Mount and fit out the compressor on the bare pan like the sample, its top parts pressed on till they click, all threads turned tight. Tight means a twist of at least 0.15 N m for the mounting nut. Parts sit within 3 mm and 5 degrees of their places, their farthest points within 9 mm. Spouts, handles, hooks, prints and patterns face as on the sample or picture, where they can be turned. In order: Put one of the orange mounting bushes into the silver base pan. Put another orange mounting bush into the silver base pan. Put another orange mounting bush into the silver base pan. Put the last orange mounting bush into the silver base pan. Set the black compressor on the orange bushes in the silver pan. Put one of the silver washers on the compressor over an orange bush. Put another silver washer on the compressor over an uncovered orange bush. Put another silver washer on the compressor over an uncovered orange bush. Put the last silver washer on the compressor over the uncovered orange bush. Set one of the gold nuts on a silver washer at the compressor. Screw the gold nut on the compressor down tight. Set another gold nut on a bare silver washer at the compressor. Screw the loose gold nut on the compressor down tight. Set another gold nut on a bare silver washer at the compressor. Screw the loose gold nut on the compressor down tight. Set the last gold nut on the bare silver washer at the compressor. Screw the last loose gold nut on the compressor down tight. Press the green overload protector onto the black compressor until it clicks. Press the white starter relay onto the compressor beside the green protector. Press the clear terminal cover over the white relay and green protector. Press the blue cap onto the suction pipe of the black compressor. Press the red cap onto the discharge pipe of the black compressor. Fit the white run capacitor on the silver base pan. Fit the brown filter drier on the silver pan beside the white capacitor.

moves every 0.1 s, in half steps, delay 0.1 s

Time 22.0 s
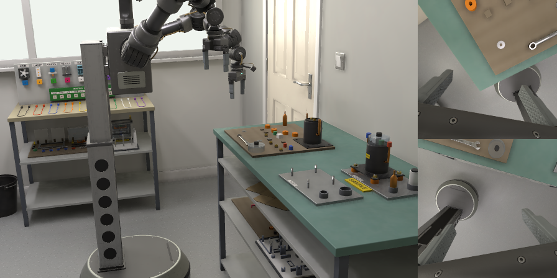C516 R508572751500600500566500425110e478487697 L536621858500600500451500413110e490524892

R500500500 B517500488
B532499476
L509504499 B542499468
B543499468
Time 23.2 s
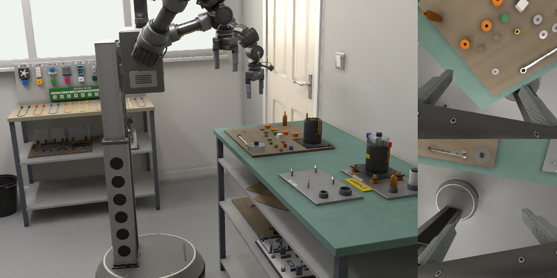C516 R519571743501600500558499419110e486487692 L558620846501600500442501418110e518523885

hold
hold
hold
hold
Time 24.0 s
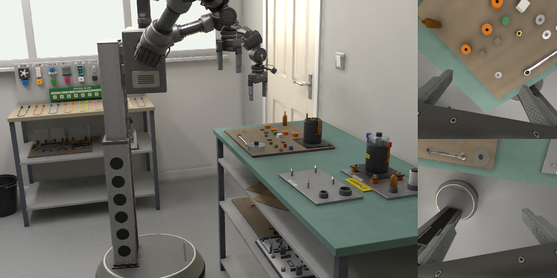C516 R522572743500600500558500419110e486487692 L562624847500600500434500425109e519525884

L514540508500536500460e512548497
L516540509500538500460e511546496
L518544508500538500464e508538492
L520544509500538500500e508542491
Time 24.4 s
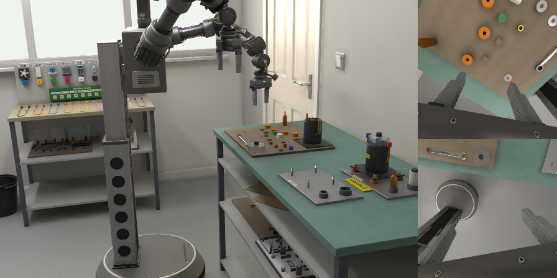C516 R521572743500600500558500419110e486487692 L565632849500600500417500444054e521534883

L520544509500538500500e508544492
L519544511500538500500e507546490
L518544510501538498500e506544492
L518542508501538498500e507542490
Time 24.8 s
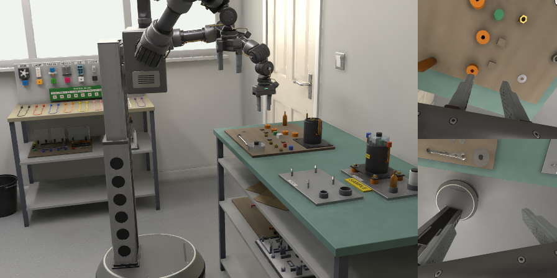C516 R521572743500600500558500419110e486487692 L569641851500600500405500468044e522543881

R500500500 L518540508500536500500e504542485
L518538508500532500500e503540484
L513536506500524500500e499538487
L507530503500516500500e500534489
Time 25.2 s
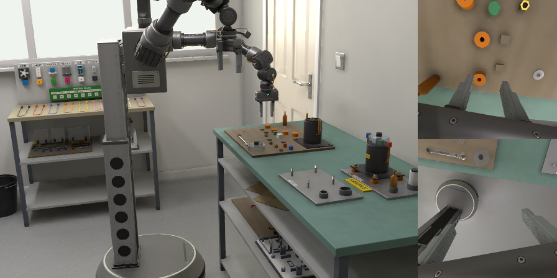C516 R521572743500600500558500419110e486487692 L573649852500600500401500490044e523551877

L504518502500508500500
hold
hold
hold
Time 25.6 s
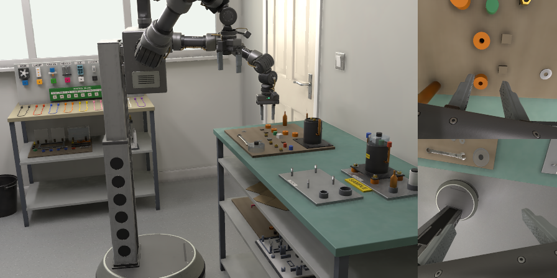C516 R521572743500600500558500419110e486487692 L573651852500600500400500494044e523554876

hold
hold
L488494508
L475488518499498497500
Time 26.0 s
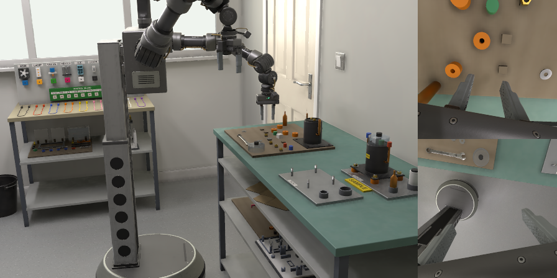C516 R521572743500600500558500419110e486487692 L573651853500600500400500493044e523554878

L464482528499494497500
L455482533500494500500
L456484531499494502500
L463488525
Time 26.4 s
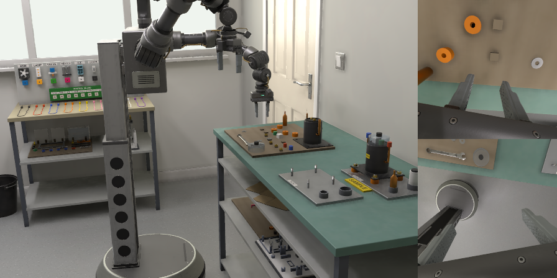C516 R521572743500600500558500419110e486487692 L565648859501600500401501490044e521549892

L478494515500496500500
hold
hold
hold
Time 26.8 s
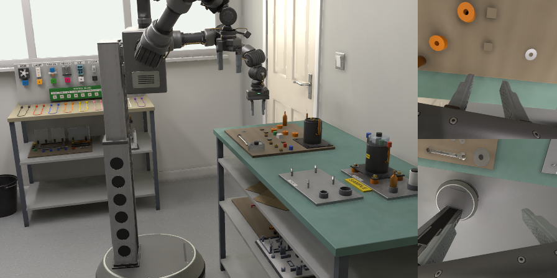C516 R521572743500600500558500419110e486487692 L562647861501600500401501488044e520548896

hold
B501500499
B508500489
B518500473
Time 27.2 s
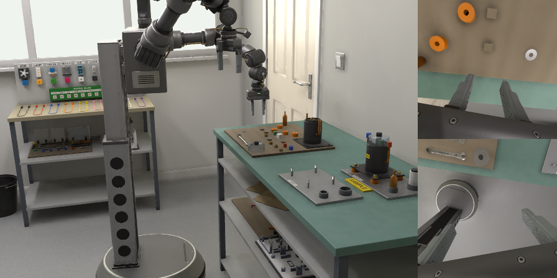C516 R521572743500600500557500418110e486487692 L563647860501600500401501489044e522548895

L503502497 B526499460
R509504495 L509504495501502503500 B525499460
B515499475
L496498500500500500500
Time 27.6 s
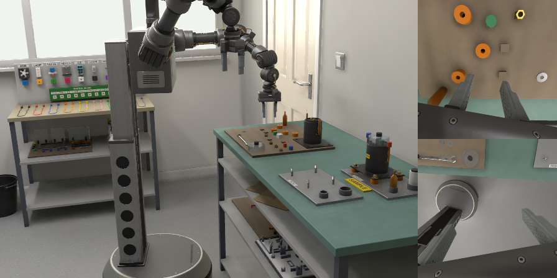C516 R526573732499600500549500413110e483487686 L578648844499600500400499499044e539548884

R486494507 L486492507
hold
hold
hold
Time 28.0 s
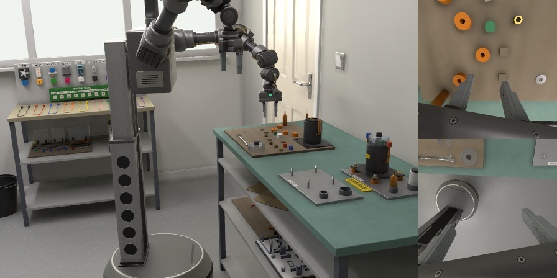C516 R522571734501600500549499413110e483487686 L575646846501600500400501499044e539547885

L509506495
R502502494
hold
hold
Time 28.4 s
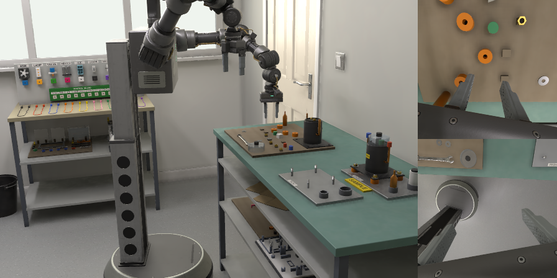C516 R524572733500600500549500413110e484487686 L577647846500600500400500499044e539548885

hold
L520510504500492500500
L542518509499482502500
L556526515501474503500
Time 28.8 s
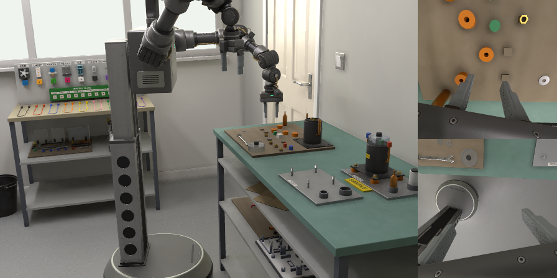C516 R524572733500600500549500413110e484487686 L580648847500600500400500493044e539550883

L561528520500472500500
L549530517501478498500
L534526512501484498500
L515518504
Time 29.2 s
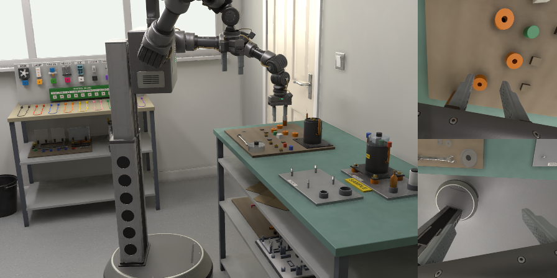C516 R524572733500600500549500413110e484487686 L590654850500600500403500478044e539558874

hold
hold
hold
hold
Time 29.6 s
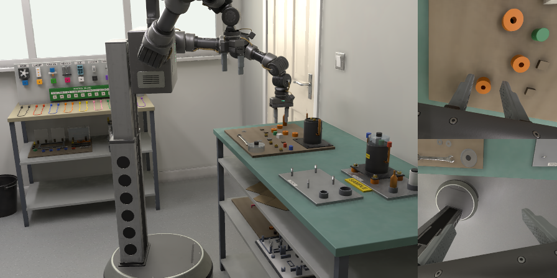C516 R524572733500600500549500413110e484487686 L591655850500600500403500477044e539559873

L500502500
L500506504
L499508506
L499508508
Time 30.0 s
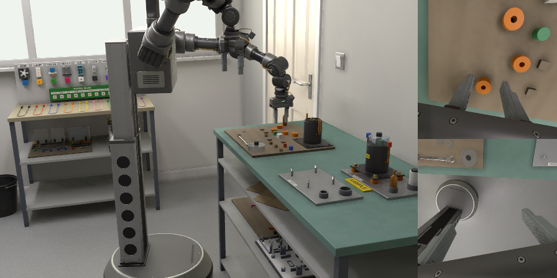C516 R524572733500600500549500413110e484487686 L591656851500600500403500477044e539559874

L499508508
L499508508
L499508508
L499508508
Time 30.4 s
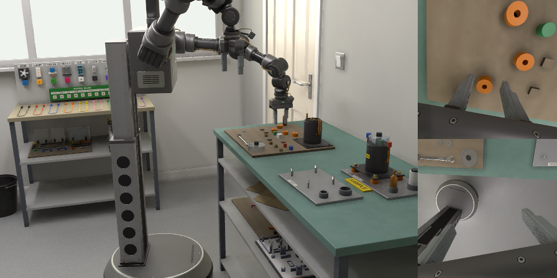C516 R524572733500600500549500413110e484487686 L590658852500600500403500477044e539560875

L499510508
L499510508
L499510508
L499508508
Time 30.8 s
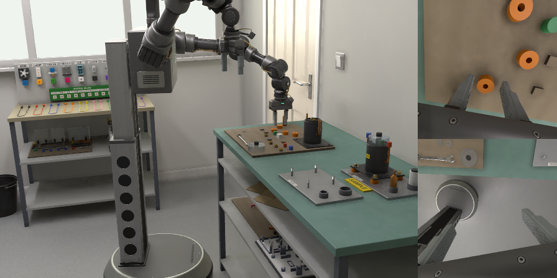C516 R524572733500600500549500413110e484487686 L590659854500600500403500477044e539562876

L499508506
L499508506
L499508506
L499510506
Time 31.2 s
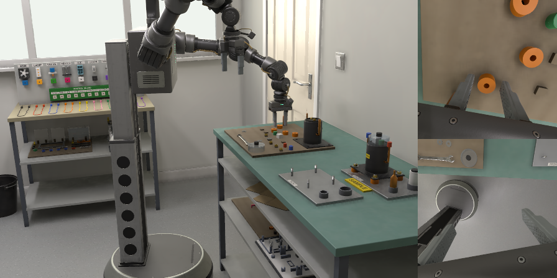C516 R524572733500600500549500413110e484487686 L590661855500600500403500477044e539563876

L498510504
L499512502
L500512500
L500512500
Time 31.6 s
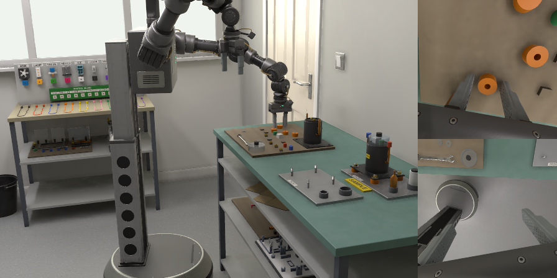C516 R524572733500600500549500413110e484487686 L590664856500600500403500477044e539565876

L500510500
L500500500
hold
hold
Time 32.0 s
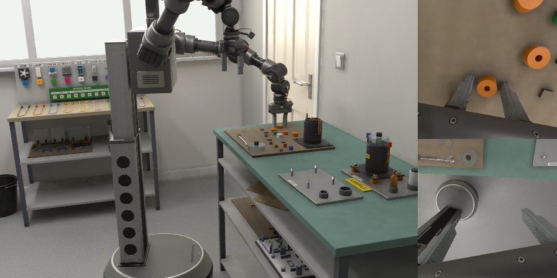C516 R524572733500600500549500413110e484487686 L590664855500600500403500477044e538565875

hold
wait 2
L499500502500500500481
hold
hold
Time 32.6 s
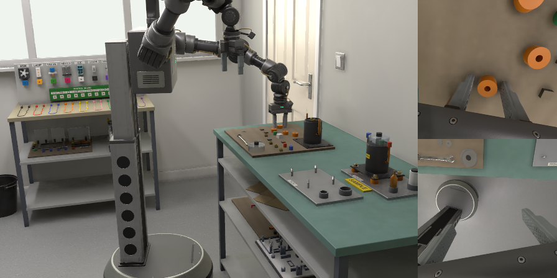C516 R524572733500600500549500413110e484487686 L590664856500600500403500477043e539565876

hold
hold
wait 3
L500474500
L500446500500498500500
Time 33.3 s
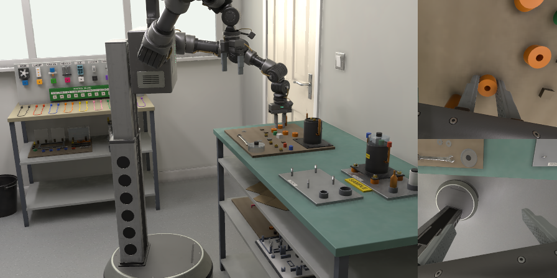C516 R524572733500600500549500413110e484487686 L590664856500600500403500477028e539564876

L500412504
L495400511499496502500
L491396531500490500500
L483408554500482500500
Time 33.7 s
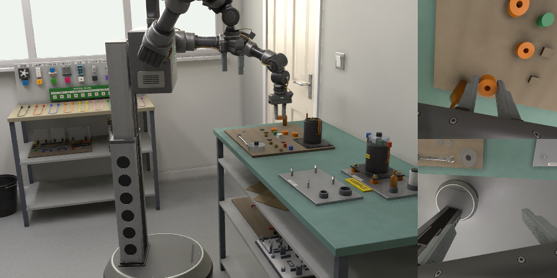C516 R524572733500600500549500413110e484487686 L590647857500600500403500475028e539551885

L476428581500474500500
L471448598499468502500e474456596
L468460606499464502500
L468460606499464502500
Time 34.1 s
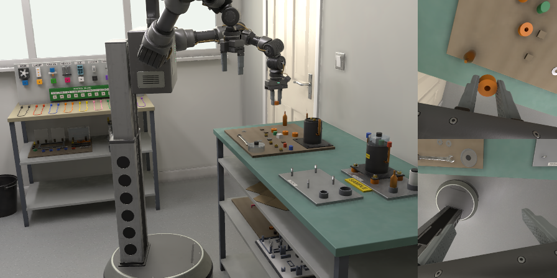C516 R524572733500600500549500413110e483487686 L585633874500600500410500457028e534541904

L469460602500466500500
L470462600500466500500
L473468589500470500500e461474566
L479478569501476503500e472472540
